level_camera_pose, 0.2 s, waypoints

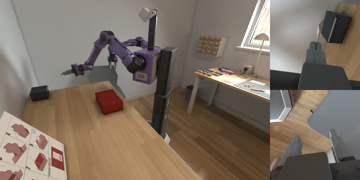R -228 452 1417, 0 100 0, -91 0 41, 60. L -584 403 1058, -86 21 -45, 19 98 10, 0. Base. Camera 579, 2 45 89, 100 -3 0
R443613604500600500409500541060 L354601515414521455519598510000 B500500500

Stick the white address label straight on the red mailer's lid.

L372600525414521454519598510000
